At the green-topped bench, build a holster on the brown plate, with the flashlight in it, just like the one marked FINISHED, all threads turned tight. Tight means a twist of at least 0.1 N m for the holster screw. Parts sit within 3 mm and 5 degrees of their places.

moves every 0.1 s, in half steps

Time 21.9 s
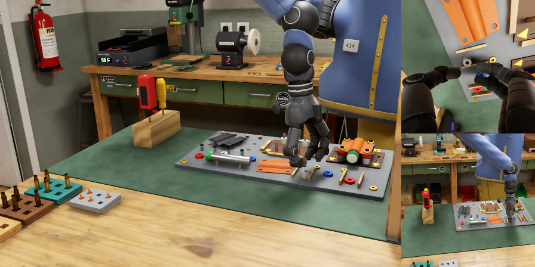C520 R561611506511599491571499571028t500474659i515524660m485524660e514471603

hold
R503514497499500502500
R501530496
R501530496497500501500
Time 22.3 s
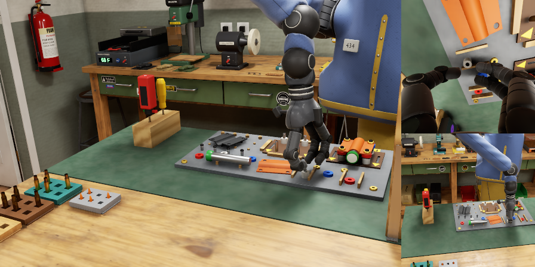C520 R561615505510599491571499571028t500474659i515524660m485524660e514474601

R501520498
R502510501
hold
hold
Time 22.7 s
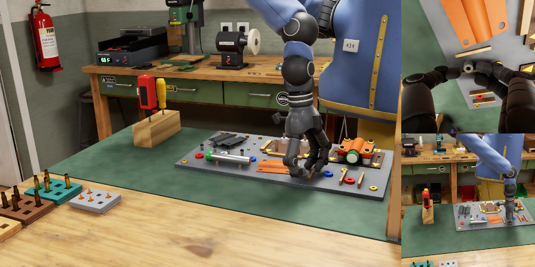C520 R560618505510599490571500571028t500474659i515524660m485524660e513476601

hold
Rt500505500i500495500m500495500
hold
Rt500505500i500495500m500495500
Rt500503500i500495500m500495500
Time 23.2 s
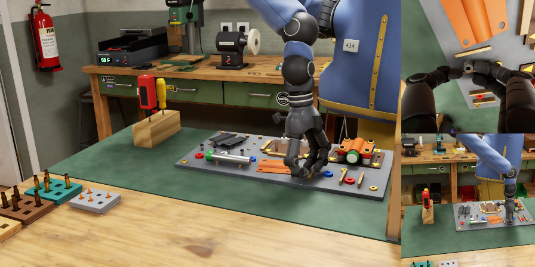C520 R560618505510599490571500571018t500479659i515520660m485520660e513476601

Rt500503500i500495500m500495500
Rt500503500i500495500m500495500
Rt500504500i500495500m500495500
Rt500504500i500495500m500495500
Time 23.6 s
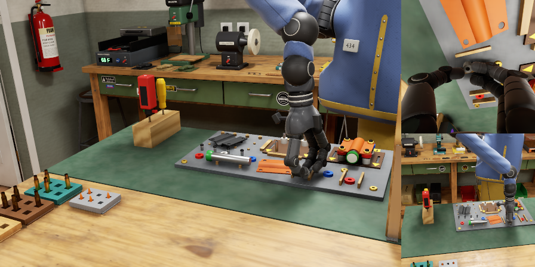C520 R560618505510599490571500571010t500482659i515515660m485514660e513476601

Rt500499499i500501500m500495500
Rt500499499m500495500
Rt500501499i500498499m500500499
Rt500504499i500497499m500500499
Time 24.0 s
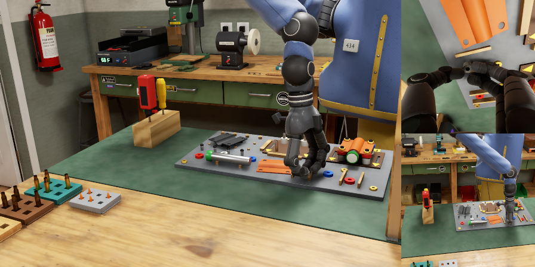C520 R560618505510599490571500571008t500482659i515515660m485509660e513476601

Rt500506498i500495498m500499499
Rt500506497i500495498m500498499
R504488501
R503470503500502500500i500494497
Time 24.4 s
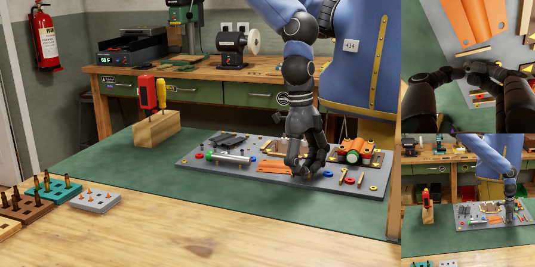C520 R560618505510599490571500571006t500483659i515515661m485508659e513475601

R505456523500504500500i500493497e498472527
R508448555502508501500e491462548
R509456583502510501500e477466564
R508472599500512500500e469476572
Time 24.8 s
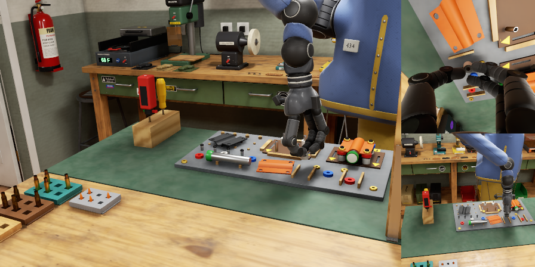C520 R561607516509599489575501567006t500483659i515515661m485508658e511467611

R510486602501512498500e469484570
R510494593503512499500
R509500576
R507504551502504501500
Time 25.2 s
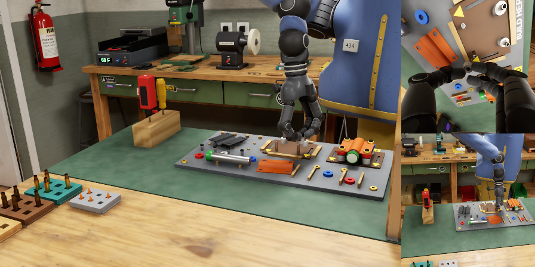C520 R563606537508599488580500561006t500483659i515515661m485508658e505464626

R504504527
R503502509
hold
hold
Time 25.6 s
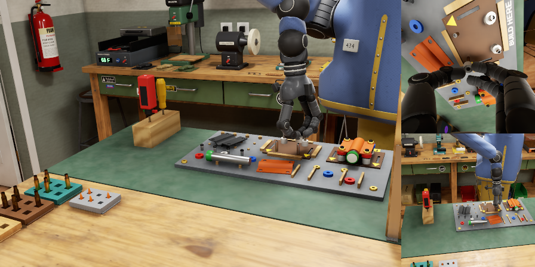C520 R563607540508599489580500560006t500483659i515515661m485508658e504464627

hold
R501504503501500496500
R501510503502500494500
R500512500
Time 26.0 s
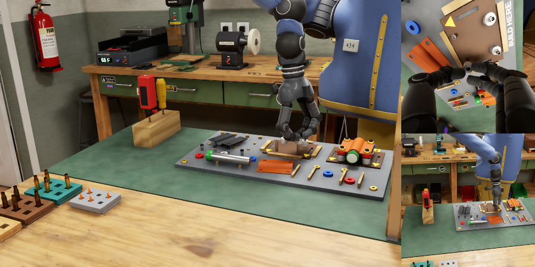C520 R563608541511599490580498560006t500483659i515515661m485508658e503466628

R503510499
R504504499
hold
hold
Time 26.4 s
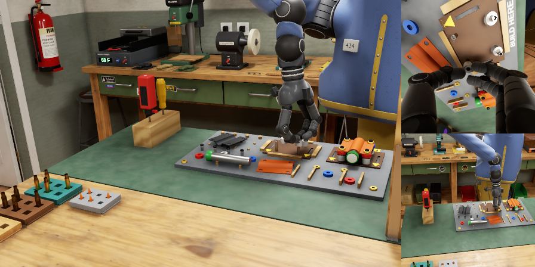C520 R563610541511599490580498560006t500483659i515515661m485508658e502467627

R502514501
R502530501t500505498i500492496e494520486
R503532499
R504522499
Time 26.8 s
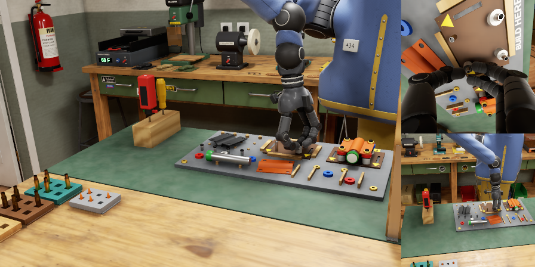C520 R563616541511599490580497560006t500483659i515515661m485508658e501470625

R504510501
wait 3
Rt500502499i500496498
Rt500499500i500499500
Rt500498500i500502500m500502500
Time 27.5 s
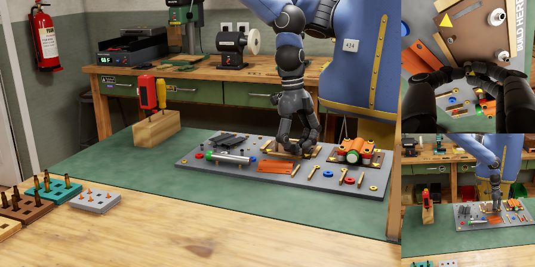C520 R563616541511599490580498560006t500483659i515515661m485508658e501471624

Rt500497500i500503500m500503500
Rt500496500i500505500m500506500
R503498499t500492500i500509500m500514501
Ri500507499
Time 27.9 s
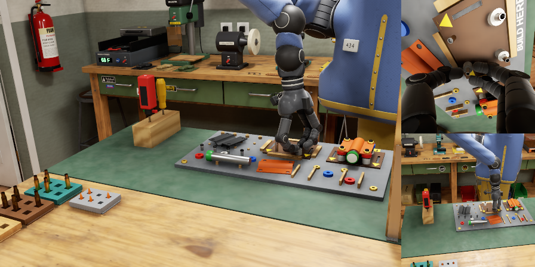C520 R563616541511599490580498560017t500478659i515520661m485514659e501471624

Rt500496499
Rm500504501
hold
hold
Rm500501500
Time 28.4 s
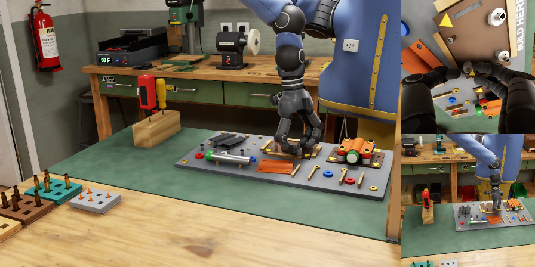C520 R563616541511599490580498560027t500474658i515524660m485523660e501471624

R502486501500502500500
R500466500500504500500
R479456502501516503500
R444460505503534503500e495480541
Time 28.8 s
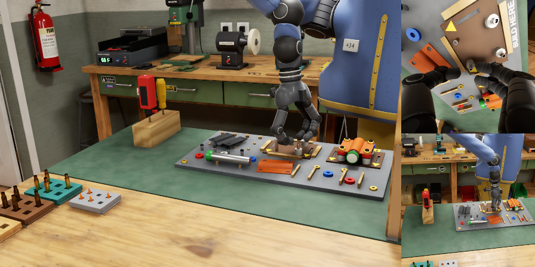C520 R559610541509599489586498552028t500474658i515525660m485524660e501468628

R420472508505550504500e489490543
R410486511507562504500e485502535
R411496509510568503500e486508525
R414498506510568503500e486512517
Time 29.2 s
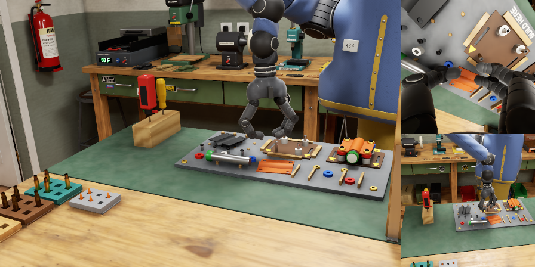C520 R539607543503600492600498506028t500474658i515525660m485524660e498467636

R415498509510568503500e485514514
R415498511510568503500e484516516
R413502510508564501500e482522515
R417506509506554500500e481524513
